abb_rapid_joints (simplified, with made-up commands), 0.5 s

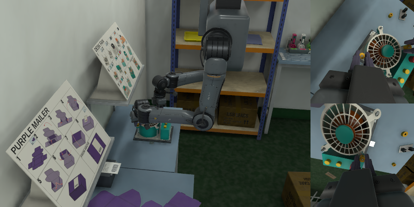R joints -10 4 -28 107 -12 -96 13, 318 -69 104, 0 0 -100, 44 -90 0, 18. L joints 0 1 -6 92 -61 -58 4, 428 46 106, 23 -48 -85, -90 -43 0, 17. Torso joints 602. Base. Camera 101 1527 1134, 13 -85 -51, -99 -15 0
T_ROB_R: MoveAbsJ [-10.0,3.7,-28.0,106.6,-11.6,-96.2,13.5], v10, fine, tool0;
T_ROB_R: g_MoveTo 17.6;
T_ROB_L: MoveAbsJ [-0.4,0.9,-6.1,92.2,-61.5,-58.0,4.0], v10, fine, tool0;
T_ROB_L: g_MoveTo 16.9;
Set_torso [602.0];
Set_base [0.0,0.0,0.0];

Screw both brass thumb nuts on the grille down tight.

T_ROB_R: MoveAbsJ [-9.8,3.7,-28.2,106.4,-10.8,-96.2,14.7], v10, fine, tool0;
T_ROB_R: g_MoveTo 27.5;
T_ROB_L: MoveAbsJ [0.4,0.9,-5.6,91.4,-63.2,-57.9,4.1], v10, fine, tool0;
T_ROB_L: g_MoveTo 26.8;
Set_base [0.0,-0.1,0.0];
